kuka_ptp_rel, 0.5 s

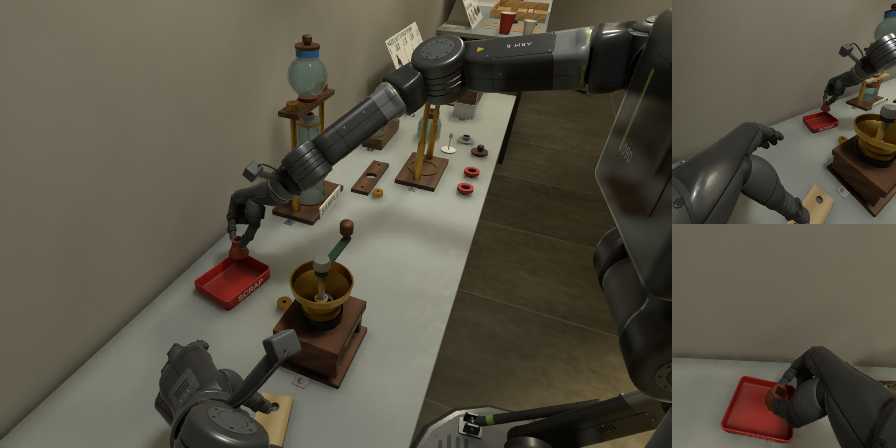R joints 80 15 -112 60 44 -41 117, 670 -76 111, 21 37 -91, 87 -50 0, 9, tips 15 29 124, 16 61 125, 7 45 62, -10 43 56, -22 42 51. L joints 25 39 -13 83 84 -62 -14, 518 253 162, -5 -56 -83, -92 34 -17, 96, tips 15 12 123, 21 -106 124, 4 -106 125, -13 -107 122, -28 -104 102. Torso joints 328. Base. Camera 311 547 650, 20 -79 -58, -96 -26 2

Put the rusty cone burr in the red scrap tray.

R: PTP_REL {A1 -6.55, A2 -5.06, A3 -1.19, A4 -12.11, A5 -1.43, A6 6.65, A7 -0.21}
R: GRIP(0.0)
L: PTP_REL {A1 -0.08, A2 -0.04, A3 -0.01, A4 -0.04, A5 0.00, A6 0.07, A7 -0.10}
SET_torso({t1 0.9})
